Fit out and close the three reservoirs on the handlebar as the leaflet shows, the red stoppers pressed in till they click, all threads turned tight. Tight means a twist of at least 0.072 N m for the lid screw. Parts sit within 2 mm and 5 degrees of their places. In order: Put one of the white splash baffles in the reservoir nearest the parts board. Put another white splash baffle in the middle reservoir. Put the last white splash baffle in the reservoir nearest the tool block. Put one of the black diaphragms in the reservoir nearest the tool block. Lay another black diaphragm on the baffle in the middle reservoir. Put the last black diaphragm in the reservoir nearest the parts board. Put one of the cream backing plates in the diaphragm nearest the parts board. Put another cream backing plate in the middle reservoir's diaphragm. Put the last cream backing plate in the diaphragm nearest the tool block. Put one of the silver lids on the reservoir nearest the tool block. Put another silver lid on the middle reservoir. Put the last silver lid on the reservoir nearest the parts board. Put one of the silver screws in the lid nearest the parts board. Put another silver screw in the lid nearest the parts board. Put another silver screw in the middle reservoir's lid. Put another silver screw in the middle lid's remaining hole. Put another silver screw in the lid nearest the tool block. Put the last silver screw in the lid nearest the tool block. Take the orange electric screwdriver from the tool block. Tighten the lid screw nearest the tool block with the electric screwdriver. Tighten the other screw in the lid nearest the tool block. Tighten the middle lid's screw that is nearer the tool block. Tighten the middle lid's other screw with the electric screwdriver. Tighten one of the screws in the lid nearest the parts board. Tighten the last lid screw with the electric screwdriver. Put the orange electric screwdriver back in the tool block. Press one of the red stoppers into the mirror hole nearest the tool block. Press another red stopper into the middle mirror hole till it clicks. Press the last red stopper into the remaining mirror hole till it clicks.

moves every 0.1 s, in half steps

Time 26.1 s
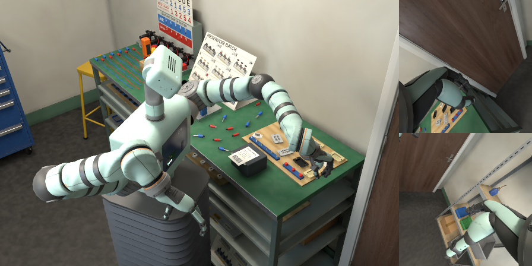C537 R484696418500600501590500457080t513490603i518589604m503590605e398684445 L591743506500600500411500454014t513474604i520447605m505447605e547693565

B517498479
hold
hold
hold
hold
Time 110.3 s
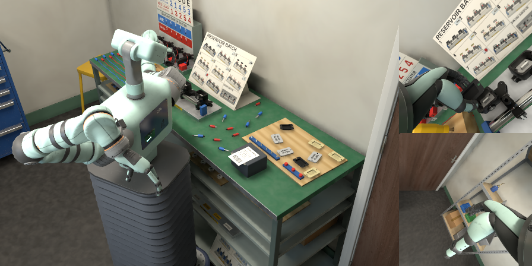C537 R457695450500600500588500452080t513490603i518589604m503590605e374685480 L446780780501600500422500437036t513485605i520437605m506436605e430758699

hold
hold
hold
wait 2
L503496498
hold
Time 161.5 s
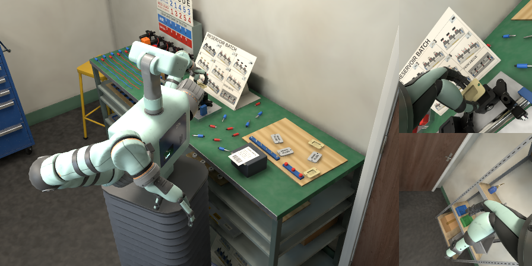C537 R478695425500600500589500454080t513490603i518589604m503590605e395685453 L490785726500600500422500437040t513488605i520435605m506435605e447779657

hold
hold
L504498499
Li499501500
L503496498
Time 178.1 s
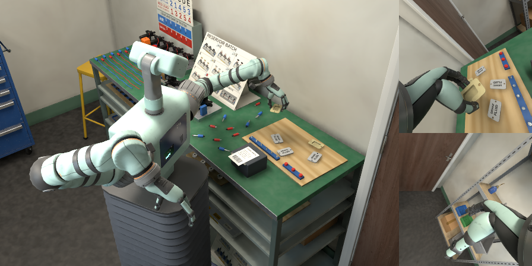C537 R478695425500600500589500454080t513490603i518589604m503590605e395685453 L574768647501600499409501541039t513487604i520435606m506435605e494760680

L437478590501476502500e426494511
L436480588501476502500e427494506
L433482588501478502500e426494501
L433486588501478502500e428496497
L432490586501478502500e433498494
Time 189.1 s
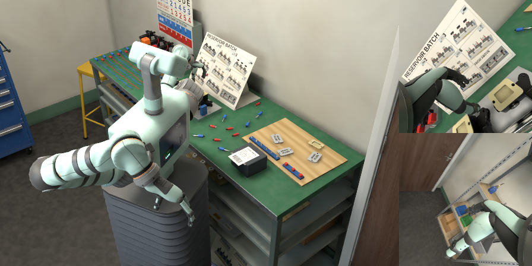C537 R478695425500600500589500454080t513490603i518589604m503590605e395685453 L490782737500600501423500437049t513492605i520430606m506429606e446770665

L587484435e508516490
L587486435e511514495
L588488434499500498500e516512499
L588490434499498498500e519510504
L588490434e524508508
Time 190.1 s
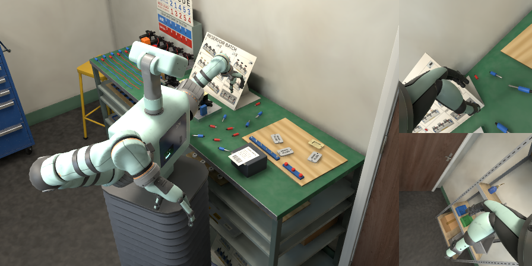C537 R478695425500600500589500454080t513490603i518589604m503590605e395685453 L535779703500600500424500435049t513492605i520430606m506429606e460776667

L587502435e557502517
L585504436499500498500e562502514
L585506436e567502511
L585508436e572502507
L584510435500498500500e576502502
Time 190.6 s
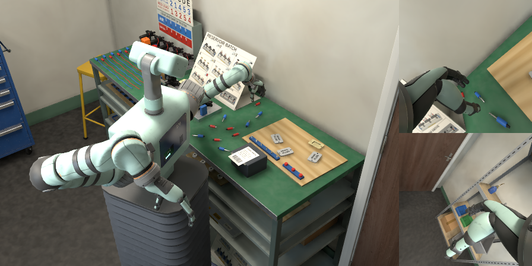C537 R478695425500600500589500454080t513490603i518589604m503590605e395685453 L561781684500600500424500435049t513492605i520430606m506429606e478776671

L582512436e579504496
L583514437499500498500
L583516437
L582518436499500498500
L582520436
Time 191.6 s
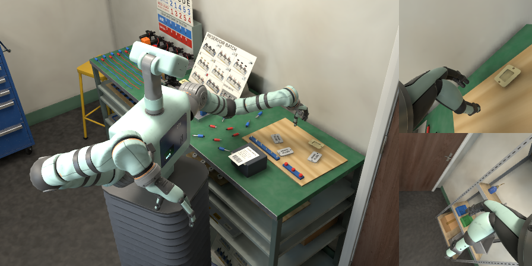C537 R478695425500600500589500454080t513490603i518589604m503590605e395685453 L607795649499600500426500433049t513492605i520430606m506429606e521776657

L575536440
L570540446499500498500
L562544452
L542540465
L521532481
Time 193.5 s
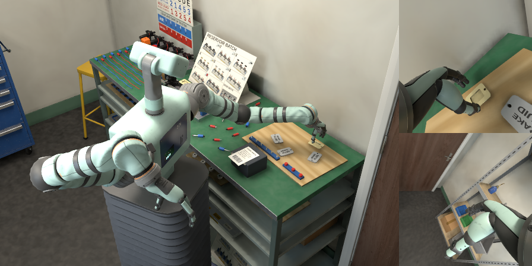C537 R478695424500600500589500454080t513490603i518589604m503590605e395685453 L624808636500600500426500433049t513492605i520430606m506429606e535775643

L498514504
L496532508
L496534505501498497500
L497526502
L498516501500500500500
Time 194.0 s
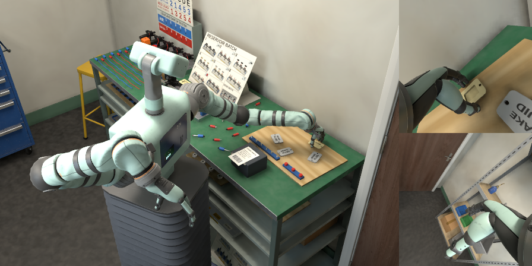C537 R478695425500600500589500454080t513490603i518589604m503590605e395685453 L623815637501600500426501432049t513492605i520430606m506429606e534777643

L498506501
L498500501
hold
L498498501t500498500i500502500m499503500
Lt500495500i500505500m499505500
Lm500505500
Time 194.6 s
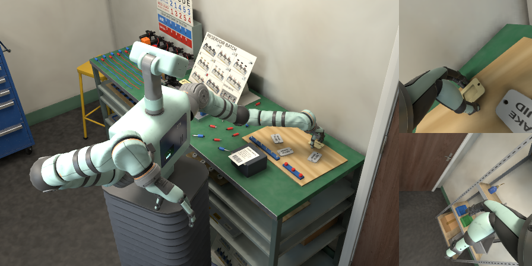C537 R478695424500600500589500454080t513490603i518589604m503590605e395685453 L623816637501600500426501432044t513489605i520433606m505432606e534777643

Lt500496500m500504500
hold
Lt500497500i500501500
hold
L498494501i500502499m500502499
L498486501
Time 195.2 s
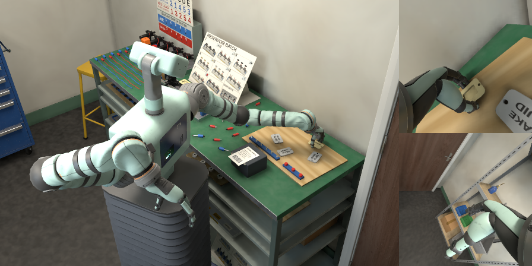C537 R478695424500600500589500454080t513490603i518589604m503590605e395685453 L623816637500600500426500432040t513487605i520435605m505434605e534777643

L498476501e504492507
L498466501t500496499
L498462501
L498462501
L498472501
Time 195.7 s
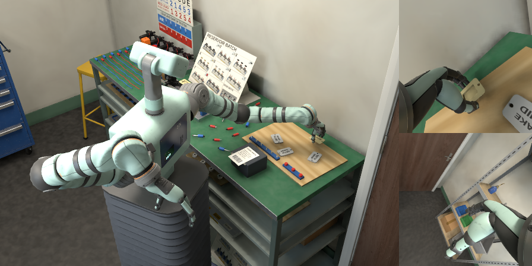C537 R478695425500600500589500454080t513490603i518589604m503590605e395685453 L623808637501600500426501432039t513487604i520435605m505435605e535775644

L500480500
hold
hold
hold
L491476504
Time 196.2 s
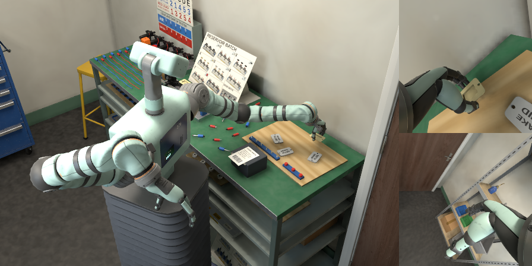C537 R478695425500600500589500454080t513490603i518589604m503590605e395685453 L624806637500600500426500432039t513487604i520435605m505435605e535774644

L483454511
L464442526
L445438539
L432442550e458502545
L425450557e451502549
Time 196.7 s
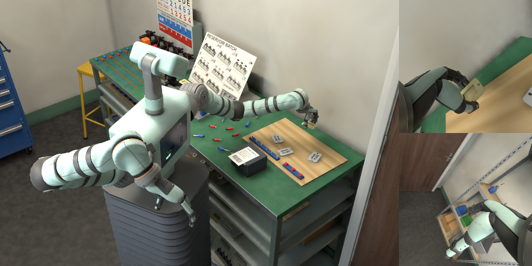C537 R478695424500600500589500454080t513490603i518589604m503590605e395685453 L615793644501600500426501433039t513487604i520435605m505435605e528775652

L422456559499502503500
L419462559
L417464560
L417468563501500502500
L415472564
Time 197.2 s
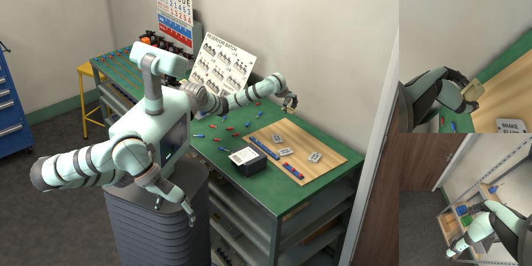C537 R478695425500600500589500454080t513490603i518589604m503590605e395685453 L591781661501600500425501433039t513487604i520435605m505435605e512777663

L415474564
L415476564
L415478564
L414480562
L414482562
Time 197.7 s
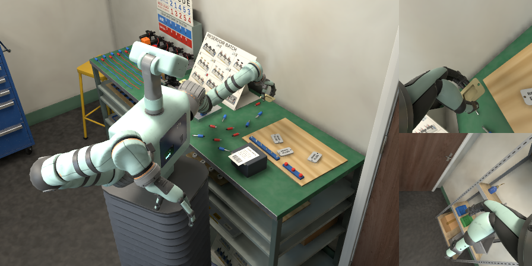C537 R478695425500600500589500454080t513490603i518589604m503590605e395685453 L568775679501600500425501434039t513487604i520435605m505435605e491777670

L413486565499502503500e430504503
L413488565e435506496
L413490565e438504493
L413490565e440504492
L415494564e446504491
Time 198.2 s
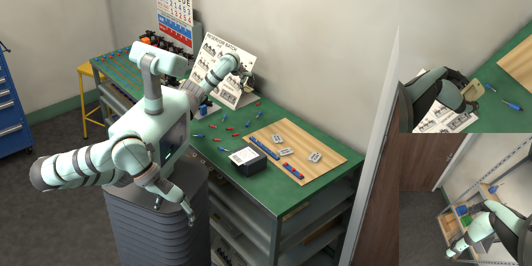C537 R478695425500600500589500454080t513490603i518589604m503590605e395685453 L544772696501600500424500434039t513487604i520435605m505435605e474778669

L415496564e452502489
L415498564e455502487
L415500564501500502500e461500488
L417502563e467500491
L417504563e471498493
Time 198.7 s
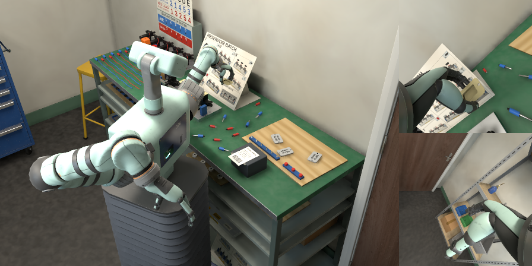C537 R478695425500600500589500454080t513490603i518589604m503590605e395685453 L520772714501600499424500435039t513487604i520435605m505435605e462778666

L417504563e478496496
L417506563501502502500e482494498
L417510563e484492501
L417510563e486488504
L418512562e488484508
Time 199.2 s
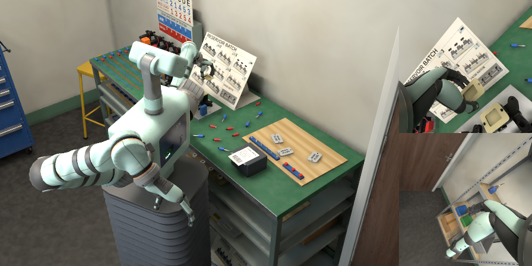C537 R478695425500600500589500454080t513490603i518589604m503590605e395685453 L497775731501600499423500436039t513487604i520435605m505435605e457776666

L418514562e489480512
L418516562e491476516
L420518560e492472520
L425520557501500502500e494468521
L432522550
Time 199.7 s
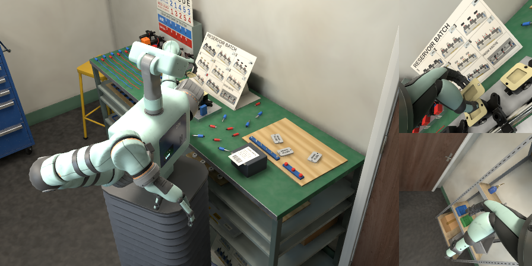C537 R478695425500600500589500454080t513490603i518589604m503590605e395685453 L474781748501600499423500436039t513487604i520435605m505435605e454768671

L452522537
L473520521
L489508509
hold
hold
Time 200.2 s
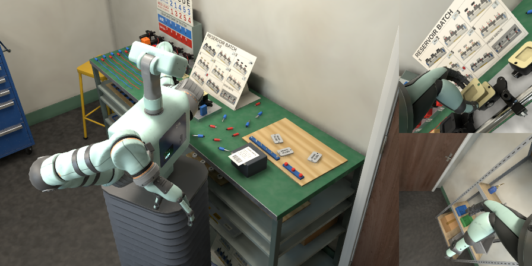C537 R478695425500600500589500454080t513490603i518589604m503590605e395685453 L466785754501600499423500436039t513487604i520435605m505435605e453764673

hold
L502498499
hold
L503498498
hold
L503496498
hold
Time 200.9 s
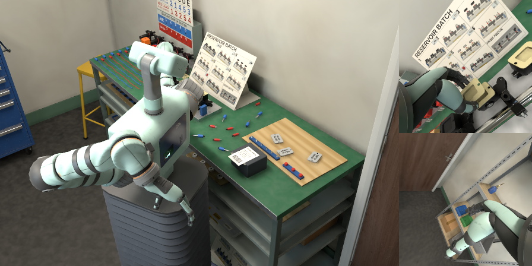C537 R478695425500600500589500454080t513490603i518589604m503590605e395685453 L467785754500600499423500436039t513487604i520435605m505435605e453764673

hold
hold
B492504500
B478510499
B465516498
B457520497
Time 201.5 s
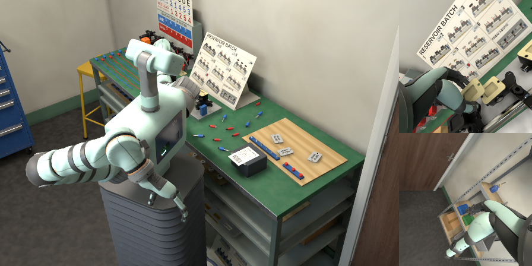C537 R473696430500600501589501454080t513490603i518589604m503590605e389685461 L463783759500600500423500436039t513487604i520435605m505435605e448764681

B453521497
B455520498
B463517498
B476511499
B490504499
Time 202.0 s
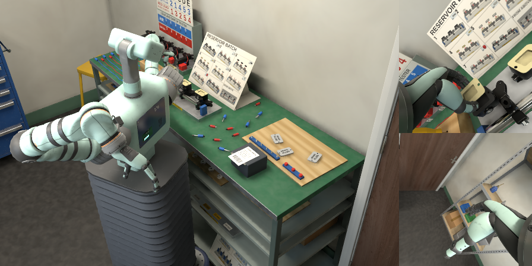C537 R455694453501600500588499453080t513490603i518589604m503590605e374685479 L448786781501600499423500437039t513487604i520435605m505435605e435765699

hold
hold
hold
hold
hold
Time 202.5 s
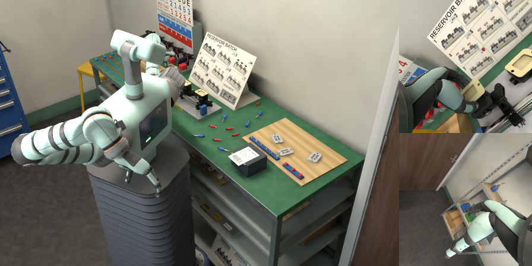C537 R456695450500600500588500453080t513490603i518589604m503590605e373685480 L449784779500600500423500437039t513487604i520435605m505435605e435764699

hold
hold
hold
L499494496
L492494498501498502500
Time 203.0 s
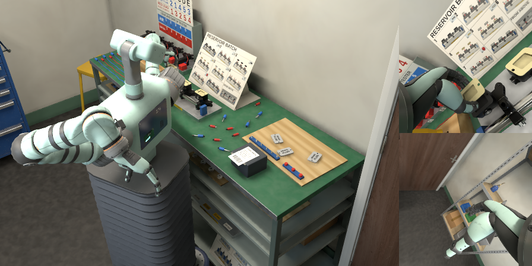C537 R456695450500600500588500453080t513490603i518589604m503590605e373685480 L449785779500600500423500437039t513487604i520435605m505435605e434764699

L491496501
L496498501
L499496498
hold
hold
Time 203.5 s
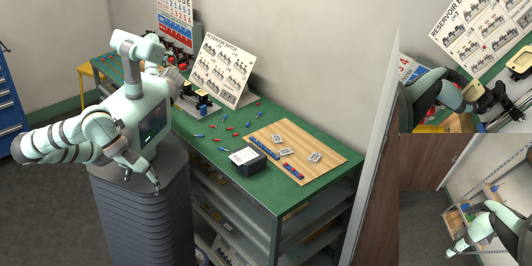C537 R456695451500600500588500453080t513490603i518589604m503590605e373685480 L447784780500600500423500436039t513487604i520435605m505435605e434764699

hold
R502498499
hold
hold
hold
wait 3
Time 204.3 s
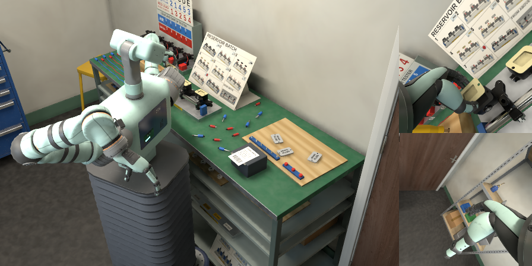C537 R456695451500600500588500453080t513490603i518589604m503590605e373685480 L447784779500600500423500436039t513487604i520435605m505435605e434764699

L499516503502500499500
L496534505
L498538504
L498532501
L500522500
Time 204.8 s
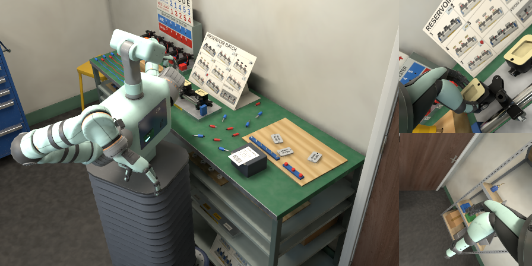C537 R456695451500600500588500453080t513490603i518589604m503590605e373685480 L446793781500600500423500436039t513487604i520435605m505435605e435766698

L502514499
L503508498
L501504497
hold
hold
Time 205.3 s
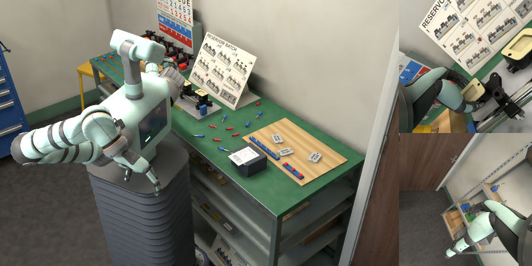C537 R456695451500600500588500453080t513490603i518589604m503590605e373685480 L446795780500600501423500436039t513487604i520435605m505435605e435767698

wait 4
L502496499
L502494499t501497500m500502500
L503494498500498500500
hold
L503498498
L502500499
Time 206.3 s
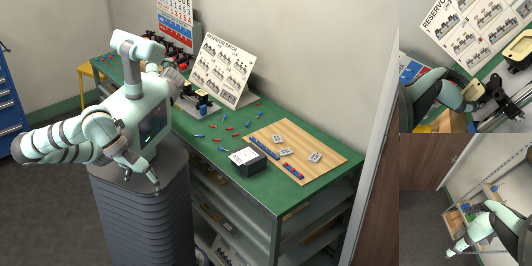C537 R456695451500600500588500453080t513490603i518589604m503590605e373685480 L446795780500600500424501435039t513487604i520435605m505435605e435767697

L502500499
hold
hold
Lt500499500i500501500m500501500
Lt500501500i500501500m500501500
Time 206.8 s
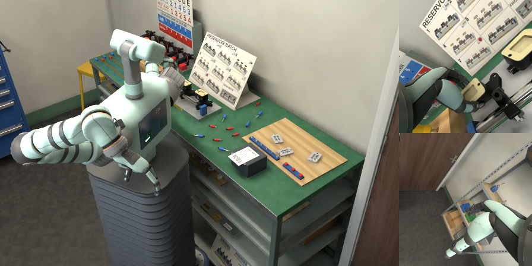C537 R456695451500600500588500453080t513490603i518589604m503590605e373685480 L447795780500600500424501435040t513487604i520435605m505435605e435767697

Li500499500m500499500
Lt500502500i500498500m500498500
Lt500502500i500497500m500497500
Lt500503500i500496500m500497500
Lm500497500
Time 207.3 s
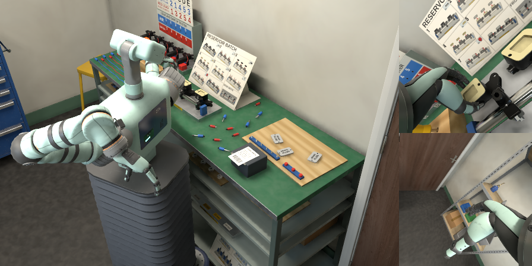C537 R456695451500600500588500453080t513490603i518589604m503590605e373685480 L447796780500600500424500435046t513490604i520431605m505432605e435767697

Lt500502500
hold
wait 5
L503476498t500501500i500499501m500499500
L509454492500502500500
L525444476500504500500m500499500e501506497
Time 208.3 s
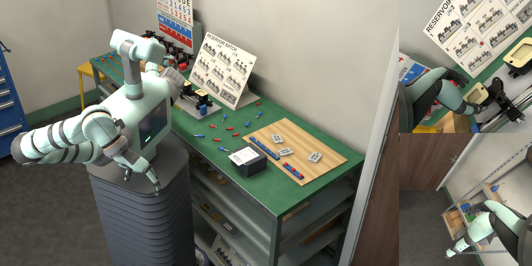C537 R456695451500600500588500453080t513490603i518589604m503590605e373685480 L448789779500600501423500436050t513492604i520429606m505430605e434766698

L544440458500506500500e505518489
L560446442500508500500e502526482
L567456432497508499500e498526479
L572464429497508499500e496524481
L574468428499508498500e495520482
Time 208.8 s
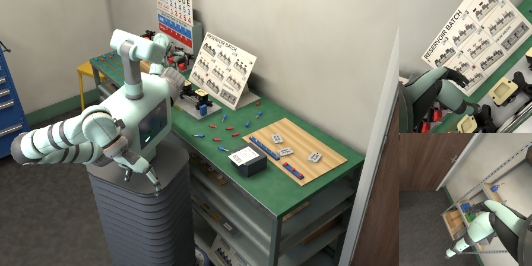C537 R456695451500600500588500453080t513490603i518589604m503590605e373685480 L465777763499600502419500441050t513492604i520429606m505429605e434773693

L576472426499510498500e493516483
L576476426496510498500e495512486
L576480426496508498500e498508489
L577482425497508499500e498506494
L577486425497510499500e501504497
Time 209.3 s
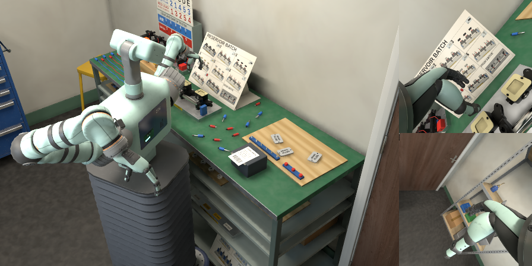C537 R456695451500600500588500453080t513490603i518589604m503590605e373685480 L485772743499600501415500447050t513492604i520429606m505429605e433777689

L577488425496510498500e506504501
L579490424498508497500e512502504
L579494424499508498500e516502506
L576496424497508499500e524500510
L576498424497508499500e530502511
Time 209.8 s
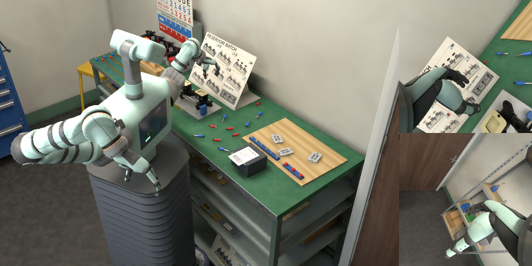C537 R456695450500600500588500453080t513490603i518589604m503590605e373685480 L506770722500600501411500454050t513492604i520429606m505429605e437777690

L577502425499510498500e535502512
L577506425499510498500e541504513
L577510425499508498500e548506510
L577512425499508498500e554506509
L576514426499508498500e561508504
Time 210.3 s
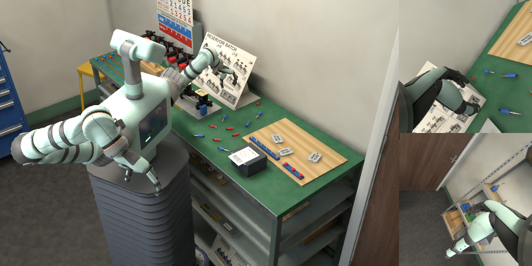C537 R456695450500600500588500453080t513490603i518589604m503590605e373685480 L527773702500600501408500461050t513492604i520429606m505429605e449778694

L576518426499508498500e565512499
L576522426497508499500e568514493
L574524428499510498500e569518484
L572526429499510498500e570520479
L572530429499508498500e568522473
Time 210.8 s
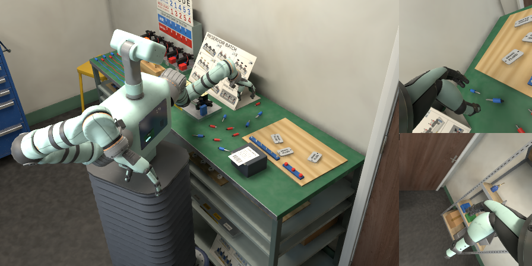C537 R456695450500600500588500453080t513490603i518589604m503590605e373685480 L547781682500600500405500468050t513492604i520429606m505429605e468782692

L572532429500508500500e567522466
L571534430500508500500
L569538431499508498500
L567542432499508498500
L566546433499508498500
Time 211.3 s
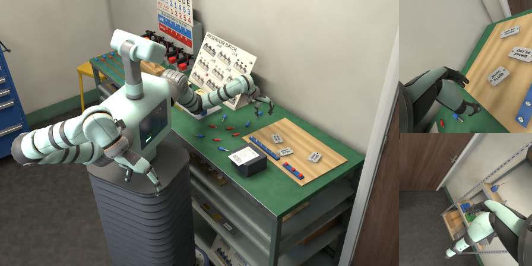C537 R456695450500600500588500453080t513490603i518589604m503590605e373685480 L566792663499600501403499475050t513492604i520429606m505429605e484786682

L564550437499508498500
L558554443499508498500
L549558452501508497500
L531550467501506497500
L513536484499504498500
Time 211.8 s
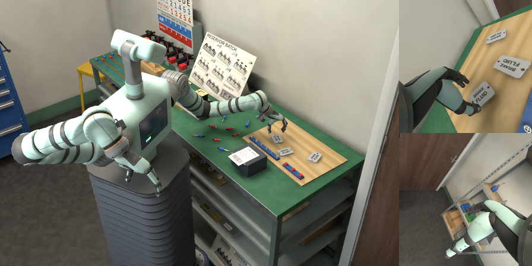C537 R456695450500600500588500453080t513490603i518589604m503590605e373685480 L579806650499600501402500481050t513492604i520429606m505429605e493789673

L504518495
hold
hold
L498498501
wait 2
L498498504
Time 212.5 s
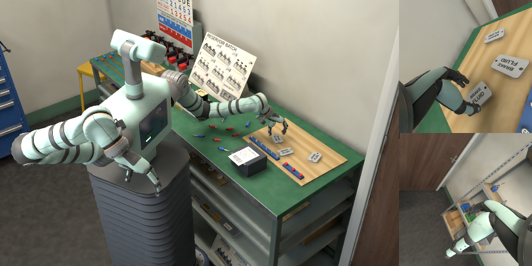C537 R456695450500600500588500453080t513490603i518589604m503590605e373685480 L579808650500600500402500482050t513492604i520429606m505429605e492789673

L496498505
hold
hold
L498496501
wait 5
L502514499499500498500
